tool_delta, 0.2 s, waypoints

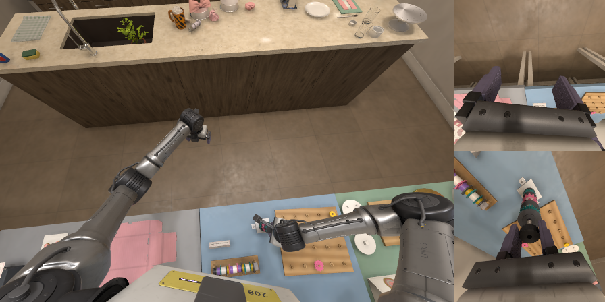R 202 743 -70, 0 100 0, 31 0 95, 33. L -142 729 353, 0 100 0, 99 0 -15, 94. Base. Camera 1001, 0 93 36, 100 0 0

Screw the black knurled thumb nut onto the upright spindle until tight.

R500500511500500500497 L500500500 B500500500
